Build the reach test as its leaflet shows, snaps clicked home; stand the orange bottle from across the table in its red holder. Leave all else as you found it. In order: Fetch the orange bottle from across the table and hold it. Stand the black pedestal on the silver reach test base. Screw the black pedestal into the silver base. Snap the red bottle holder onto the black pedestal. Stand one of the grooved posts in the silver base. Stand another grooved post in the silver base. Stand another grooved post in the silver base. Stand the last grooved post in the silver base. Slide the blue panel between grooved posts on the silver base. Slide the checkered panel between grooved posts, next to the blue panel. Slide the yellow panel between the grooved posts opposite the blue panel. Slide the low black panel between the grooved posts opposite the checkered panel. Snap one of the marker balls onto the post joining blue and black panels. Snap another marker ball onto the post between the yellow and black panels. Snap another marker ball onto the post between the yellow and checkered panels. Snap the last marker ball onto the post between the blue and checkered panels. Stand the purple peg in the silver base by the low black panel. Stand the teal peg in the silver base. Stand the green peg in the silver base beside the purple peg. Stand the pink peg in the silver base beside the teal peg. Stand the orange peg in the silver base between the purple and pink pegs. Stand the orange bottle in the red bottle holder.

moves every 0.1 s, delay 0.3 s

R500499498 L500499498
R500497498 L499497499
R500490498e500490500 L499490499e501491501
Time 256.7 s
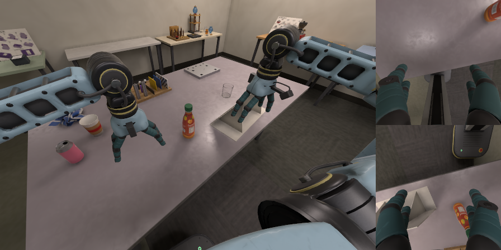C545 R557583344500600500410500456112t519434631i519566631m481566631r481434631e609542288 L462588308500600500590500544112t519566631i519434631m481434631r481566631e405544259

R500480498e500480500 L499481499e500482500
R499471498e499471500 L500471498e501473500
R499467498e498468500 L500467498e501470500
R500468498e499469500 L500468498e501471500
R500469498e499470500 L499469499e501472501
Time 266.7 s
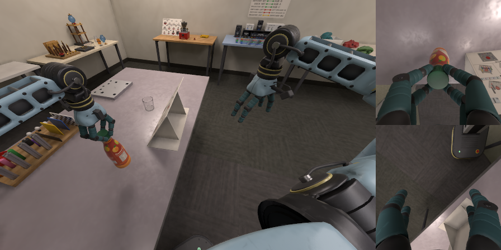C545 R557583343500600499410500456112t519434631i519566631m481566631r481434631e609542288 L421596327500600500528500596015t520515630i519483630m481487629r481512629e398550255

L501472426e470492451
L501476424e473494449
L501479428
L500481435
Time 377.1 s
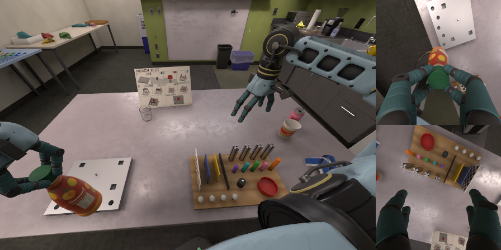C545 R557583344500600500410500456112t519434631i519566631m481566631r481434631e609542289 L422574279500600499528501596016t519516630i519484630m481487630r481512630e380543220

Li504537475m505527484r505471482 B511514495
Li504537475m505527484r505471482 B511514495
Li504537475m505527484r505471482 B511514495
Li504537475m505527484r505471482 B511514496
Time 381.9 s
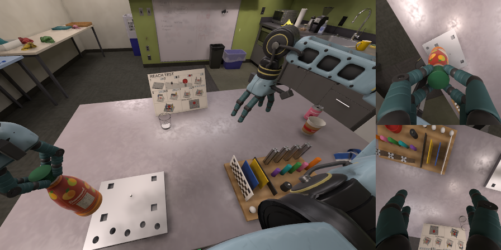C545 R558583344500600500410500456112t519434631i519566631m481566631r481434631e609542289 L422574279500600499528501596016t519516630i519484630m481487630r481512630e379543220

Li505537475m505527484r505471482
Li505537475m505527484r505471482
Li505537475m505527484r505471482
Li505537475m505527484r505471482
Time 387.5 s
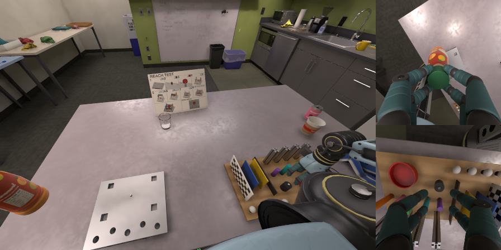C545 R613640308500600499404499471038t519474631i519528632m481528632r481472632e616546241 L384563277501600500528500596016t519516630i519484630m481487630r481512630e378542209

Ri500499500m500499500r500501500 L432506494i505537475m505527484r505471482
R501502499 L438511494i505537475m505527484r505471482
R501501499 L451519495i505537475m505527484r505471483
L465524496i505537475m505527484r505471482
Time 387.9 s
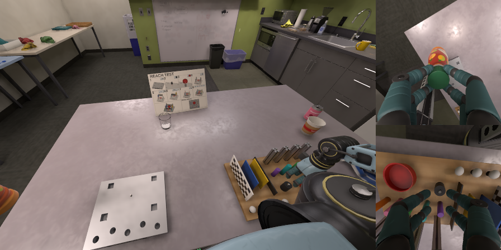C545 R613644307500600499404500472030t519477631i519523631m481523631r481477631e617547244 L360564275502600500528499596016t519516630i519484630m481487630r481512630e378542209

L480524498i505537475m505527484r505471482
L491520498i505537475m505527484r505471482
L498512499i505537475m505527484r505471483
Li505537475m505527484r505471482
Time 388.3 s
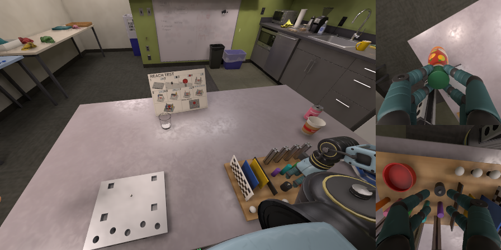C545 R613644307500600499404500472030t519477631i519523631m481523631r481477631e617547244 L347571274501600500528500596016t519516630i519484630m481487630r481512630e378544210

L501500499i505537475m505527484r505471482
Li505537475m505527484r505471482
Li505537475m505527484r505471482
Li505537475m505527484r505471483
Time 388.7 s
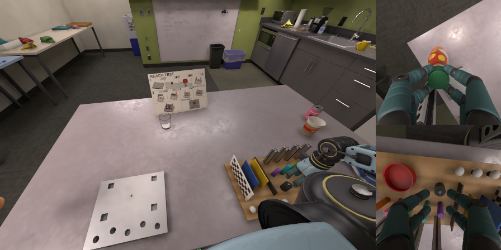C545 R613644307500600499404500472030t519477631i519523631m481523631r481477631e617547244 L346574274500600500528500596016t519516630i519484630m481487630r481512630e377545209

Li505537475m505527484r505471482
Li505537475m505527484r505471482
L502497499i505537475m505527484r505471482
R502500500 Li505537475m505527484r505471482
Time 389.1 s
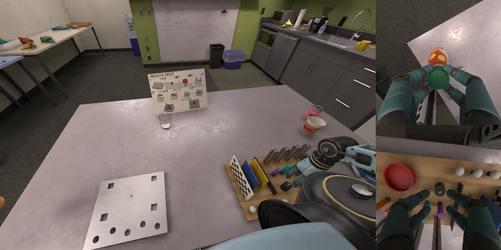C545 R613644307500600499404500472030t519477631i519523631m481523631r481477631e617547244 L346574274500600500528500596016t519516630i519484630m481487630r481512630e377545209

Li505537475m505527484r505471482
L502497499i505537475m505527484r505471482
Li505537475m505527484r505471483
Li505537475m505527484r505471482
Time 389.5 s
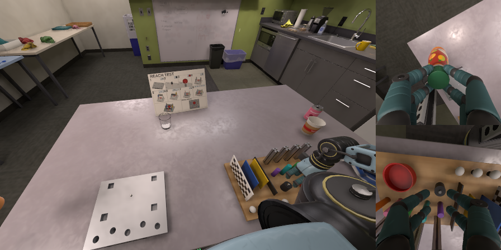C545 R613644307500600499404500472030t519477631i519523631m481523631r481477631e617547244 L346574274500600500528500596016t519516630i519484630m481487630r481512630e377545209

Li505537475m505527484r505471482
R500501499 Li505537475m505527484r505471482
R500505498 Li505537475m505527484r505471482
R499512498 Li505537475m505527484r505471482
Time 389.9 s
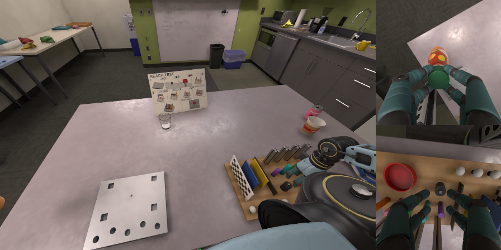C545 R614644307500600499404500472030t519477631i519523631m481523631r481477631e617547244 L346574274500600500528500596016t519516630i519484630m481487630r481512630e377545209

R498522498501499501500 Li505537475m505527484r505471482
R497530498 Li505537475m505527484r505471482
R497533498 Li505537475m505527484r505471482
R499531498 Li505537475m505527484r505471482
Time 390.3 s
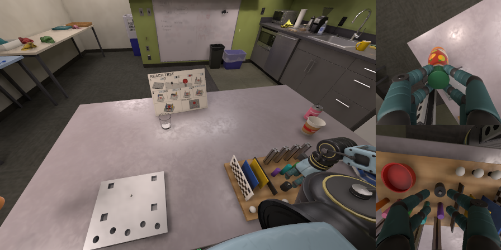C545 R613646307500600499404500471030t519477631i519523631m481523631r481477631e618547244 L346574274500600500528500596016t519516630i519484630m481487630r481512630e377545209

R500525498 Li505537475m505527484r505471482
R501518499e502507508 Li505537475m505527484r505471482
R501511499 Li505537475m505527484r505471483
R500506499 Li505537475m505527484r505471482
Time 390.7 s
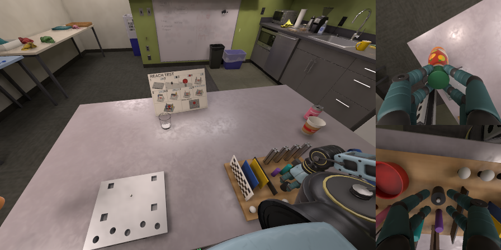C545 R612657307499600500404499471030t519477631i519523631m481523631r481477631e619550250 L346574274500600500528500596016t519516630i519484630m481487630r481512630e377545209

L501498499i505537475m505527484r505471482
Li505537475m505527484r505471482
Li505537475m505527484r505471482
Li505537475m505527484r505471482
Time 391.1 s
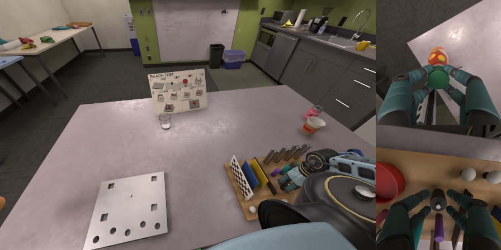C545 R612660307499600500404499471030t519477631i519523631m481523631r481477631e619552252 L346575274500600500528500596016t519516630i519484630m481487630r481512630e377545209

Rt500503500i500497500m500497500r500502500 Li505537475m505527484r505471482
Rt500510500i500490500m500490500r500510500 Li505537475m505527484r505471482
Rt500505498i500493498m500493498r500507498 Li505537475m505527484r505471482
Rt500506500i500495500m500495500r500505500 Li505537475m505527484r505471482
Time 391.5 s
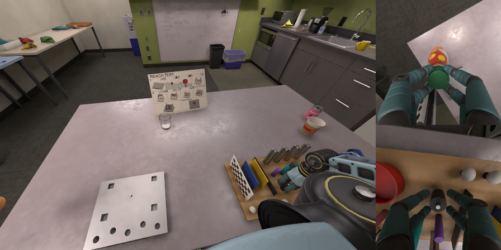C545 R612660307499600500404499471029t519477631i519523631m481523631r481477631e619552252 L346575274500600500528500596016t519516630i519484630m481487630r481512630e377545209

Rt500504500i500496500m500496500r500504500 Li505537475m505527484r505471482
Rt500503501 Li505537475m505527484r505471482
Rt500503500i500496500m500496500r500504500 Li505537475m505527484r505471482
Rt500504498i500495498m500494498r500505498 Li505537475m505527484r505471483
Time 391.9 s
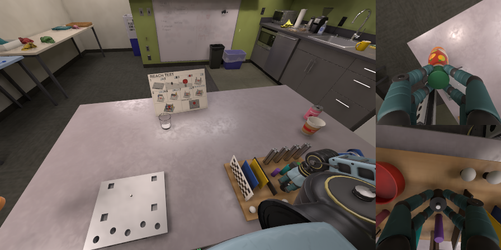C545 R612660307499600500404499471015t519485631i519516631m481516631r481484631e619552252 L346575274500600500528500596016t519516630i519484630m481487630r481512630e377545209

Rt500508496i500488494m500487494r500512494 Li505537475m505527484r505471483
Rt500511494i500483491m500482491r500518491 Li505537475m505527484r505471482
Rt500509496i500485493m500484493r500516493 Li505537475m505527484r505471482
R501493499t500505498i500492497m500490496r500510496 Li505537475m505527484r505471482
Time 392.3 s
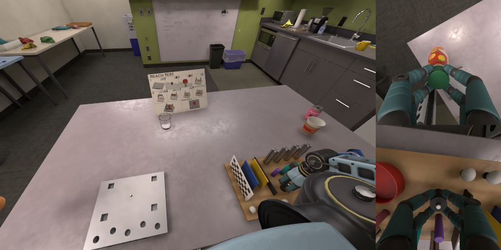C545 R612660307499600500404499471006t519489630i519511630m481512630r481488630e619552252 L346575274500600500528500596016t519516630i519484630m481487630r481512630e377545209

R501484499 Li505537475m505527484r505471482
R499471500 Li505537475m505527484r505471482
R495460501500499500500e496488480 Li505537475m505527484r505471482
R486451503500496500500t499505498i500490496m500489495r500511495e495487479 Li505537475m505527484r505471482
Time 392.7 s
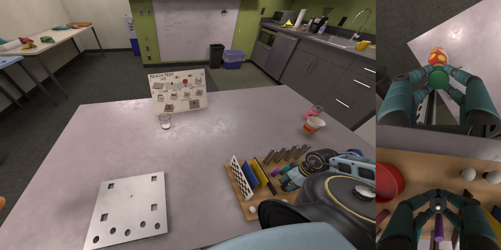C545 R612659307499600500404499471003t519490629i519510629m481511630r481489630e619552251 L346575274500600500528500596016t519516630i519484630m481487630r481512630e377545209

R475446507500492500500t499507498i500488495m500487494r500513494e495487483 Li505537475m505527484r505471482
R461449511500488500500t499508497i500486494m500485493r500515493e497490493 Li505537475m505527484r505471482
R449456514500484500500e499495507 Li505537475m505527484r505471482
R439468516500481500500e503501518 Li505537475m505527484r505471482
